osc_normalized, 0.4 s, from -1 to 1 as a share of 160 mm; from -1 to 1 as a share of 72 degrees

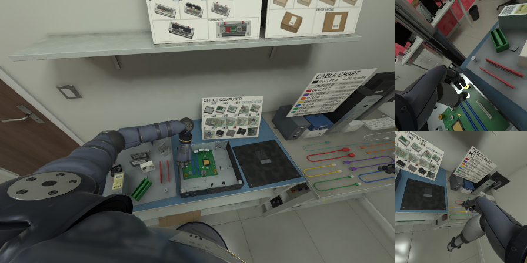R 410 -410 434, 0 0 -100, 100 0 0, 96, tips 15 -12 123, 21 106 124, 4 106 125, -13 107 122, -28 104 102. L 412 232 128, 7 2 -100, 97 22 8, 11, tips 15 -34 123, 23 -61 125, 6 -60 125, -10 -40 65, -22 -39 59. Base. Camera 122 28 788, 60 24 -76, 37 -93 0

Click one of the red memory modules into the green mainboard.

[0.000, 0.000, 0.000, 0.000, 0.000, 0.000, -1.00, 0.000, 0.000, 0.000, 0.000, 0.000, 0.000, 0.000, 0.000, 0.000, 0.000, 0.000, 0.000, 0.000, 0.000, 0.000, -0.073, 0.158, -0.006, -0.018, 0.033, 0.437, 0.69, -0.004, 0.048, 0.015, 0.004, -0.033, 0.004, 0.000, -0.026, 0.011, -0.001, 0.000, 0.011, 0.000, 0.000, 0.006, 0.000, 0.000, 0.000]
